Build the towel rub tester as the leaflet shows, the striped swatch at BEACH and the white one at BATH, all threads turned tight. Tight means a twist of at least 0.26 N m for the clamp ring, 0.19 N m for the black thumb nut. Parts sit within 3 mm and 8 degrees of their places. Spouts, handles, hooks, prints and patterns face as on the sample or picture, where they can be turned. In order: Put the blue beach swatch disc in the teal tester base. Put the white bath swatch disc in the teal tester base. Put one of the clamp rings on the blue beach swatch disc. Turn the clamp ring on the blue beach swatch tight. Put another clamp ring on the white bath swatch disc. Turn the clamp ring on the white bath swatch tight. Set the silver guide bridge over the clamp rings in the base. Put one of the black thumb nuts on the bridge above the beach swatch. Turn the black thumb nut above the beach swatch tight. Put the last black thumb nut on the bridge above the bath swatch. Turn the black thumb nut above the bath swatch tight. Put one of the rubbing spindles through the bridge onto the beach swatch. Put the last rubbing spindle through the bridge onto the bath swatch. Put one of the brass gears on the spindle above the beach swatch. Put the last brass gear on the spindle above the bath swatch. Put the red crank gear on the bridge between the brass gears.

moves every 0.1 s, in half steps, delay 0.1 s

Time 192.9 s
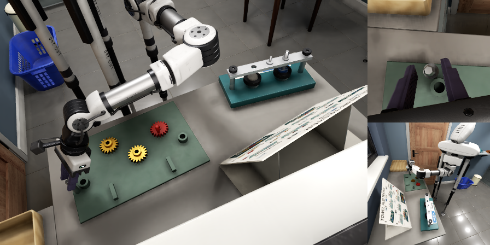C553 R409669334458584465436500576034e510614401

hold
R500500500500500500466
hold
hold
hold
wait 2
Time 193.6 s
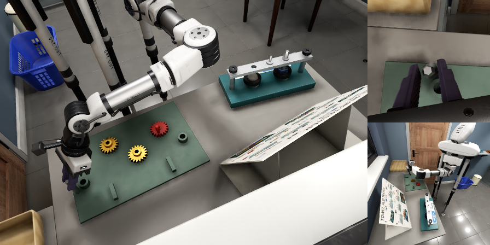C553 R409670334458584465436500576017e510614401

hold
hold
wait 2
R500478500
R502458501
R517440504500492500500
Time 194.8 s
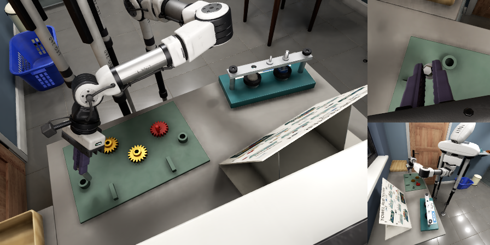C553 R426655338469584455418500557012e519603410

R627474541500444500500
R626474545500444500500
R626474550500446500500
R624474553500446500500
R620474558500446500500
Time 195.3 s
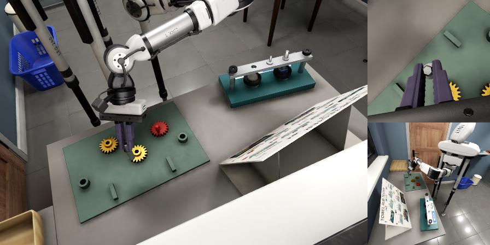C553 R458648350494583445401500511012e534593431

R618476564503448499500e539498585
R618476569503450499500e541518586
R616478572500450500500e534510591
R611476579500452500500
R605476584501454498500
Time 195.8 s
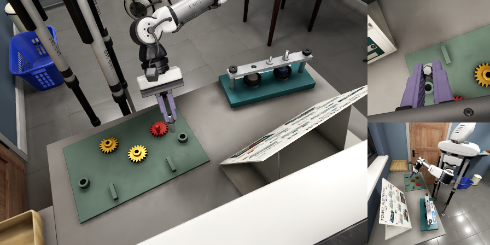C553 R489642367518583448406499466012e545592455

R600478591503456499500
R596480593502458501500
R593480598500460500500
R591480601500462500500
R590480603502462501500
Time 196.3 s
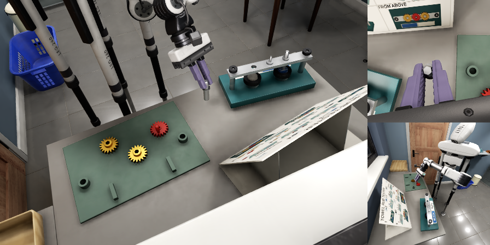C553 R514637391536583458425500434012e547590484

R590480603502462501500e477516615
R590482603501462498500e470520611
R589490600501460498500
R586506590502460501500
R578520578502462501500e463498569
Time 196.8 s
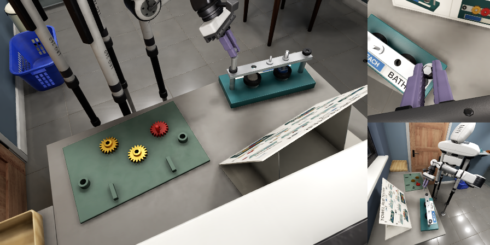C553 R537633417548583474453500412012e540593514

R559526555500470500500e471494546
R538524533501480498500
R517516514
R505506503500496500500
R500500500
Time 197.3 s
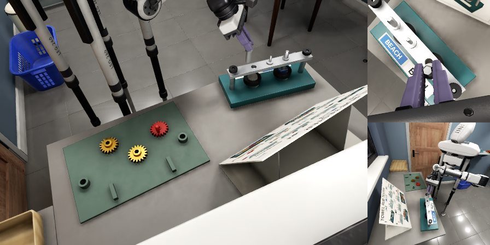C553 R548638427552584484470500405012e535594525

R500498500500500500500
hold
R503502499
R517512500
R532522500500502500500
R530528501
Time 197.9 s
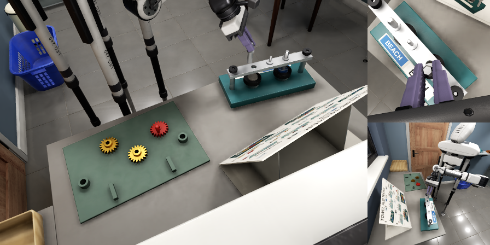C553 R550640427552584484471500404012e535595525

R519528501
R507522500
R503518499
R500522500
R500528500
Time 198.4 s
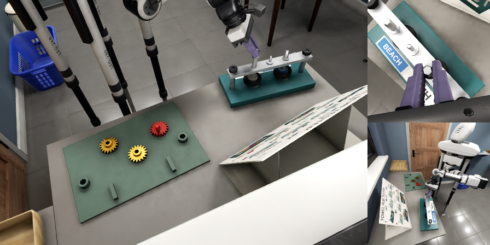C553 R554646427552584483470500405012e535599526

R500534500
R500538500
R500536500
R500528500
R499514502
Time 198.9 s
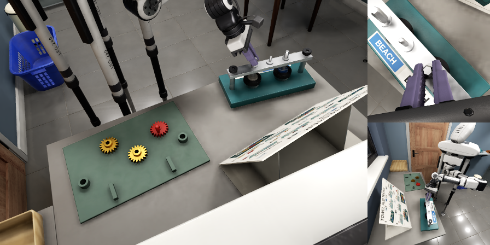C553 R553655427552584483470500405012e536602526

hold
hold
R500508500502500501515
hold
hold
hold
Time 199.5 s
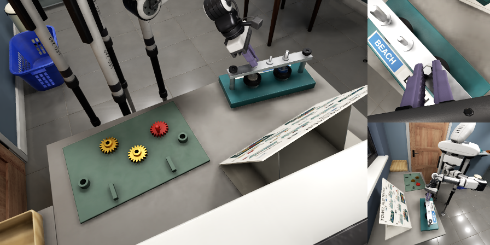C553 R553655427553583483470500405012e537603526

hold
R500498500
hold
hold
hold
R500478500500500500519
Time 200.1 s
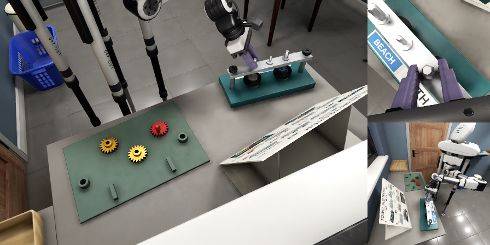C553 R553656427552584483470500405027e537603526

R497456498
R489444488500506500500
R477448470499516502500
R455472442501530503500
R433500418502542501500
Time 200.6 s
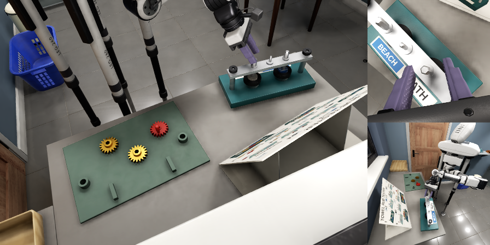C553 R551646425551584481465500406046e536599525

R415516401502550501500
R406518397501554503500
R400518398501556503500
R395520402502558501500
R389520407502558501500
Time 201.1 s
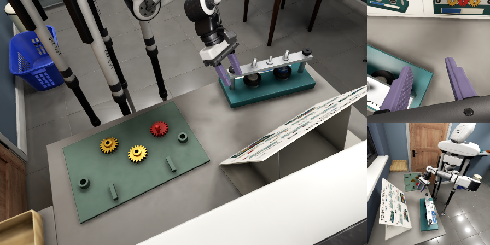C553 R530649401537585462429500430046e546599504

R385520414501556503500
R379520425501556503500
R375520434502556501500
R369520447502554501500
R364518458502550501500
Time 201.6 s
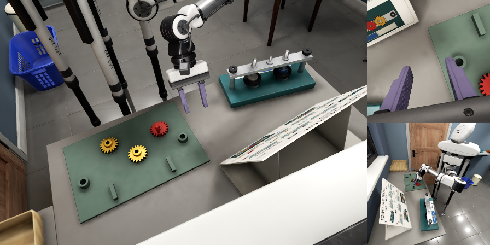C553 R499654380514586451403500474046e550602476

R362520464502550501500
R364524465502550501500
R377534467502546501500
R394542466500538500500
R425540471500528500500
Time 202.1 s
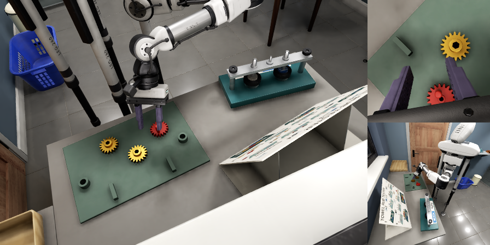C553 R465660370491587451402500518046e546605447

R456530479500518500500
R481516489500510500500
hold
R500500500
R502500501
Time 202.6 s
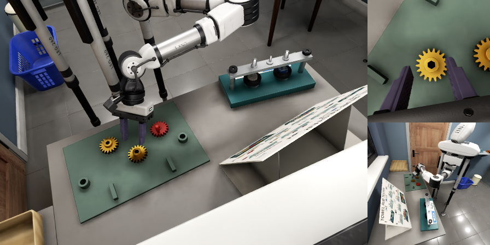C553 R454666365484587454406500533046e541609436

R500502500
R499514494
R497528491
R495544489
R495552489
R496548492
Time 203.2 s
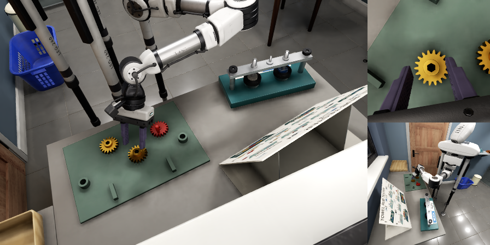C553 R453672364484587453406500533046e541612434

R501534496
R500518500
hold
hold
R500500500500500500460
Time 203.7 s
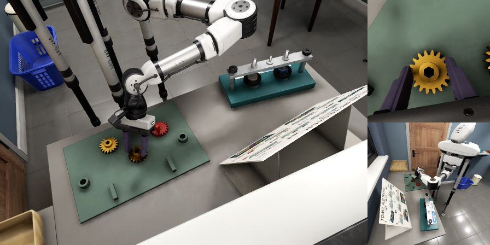C553 R452679363484587453406500533046e540616433

R500500500500500500460
R500500500500500500460
hold
R500500500500500500470
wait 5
R500480500
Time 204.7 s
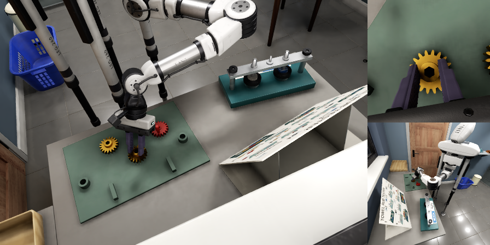C553 R452679363484587453406500533026e540616433

R503458499500498500500
R515438506500492500500
R533432515500486500500
R564440527500474500500
R589454539500462500500
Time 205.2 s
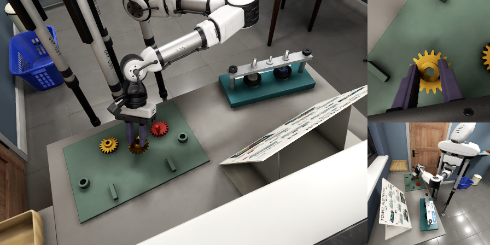C553 R457667365487587453403500526026e542610436

R608462547499452502500
R613462551500450500500
R616462553500450500500
R615462555500450500500
R614462556500450500500
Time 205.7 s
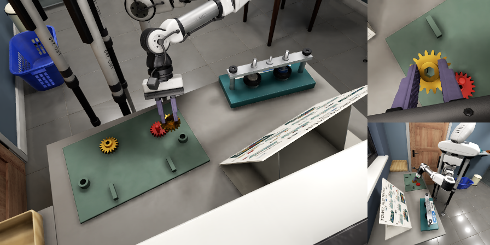C553 R485657377507587451401500484026e549604461

R613462558500452500500
R615462559500452500500
R614462561500452500500
R612462562501452498500
R610462566501452498500
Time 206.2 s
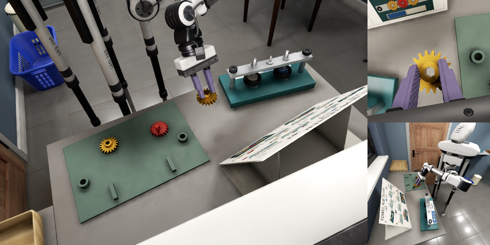C553 R514648393527587459417499444026e549599489

R609462567498454499500
R607462571498454499500
R604462571500456500500
R601462572500456500500
R603468573500456500500
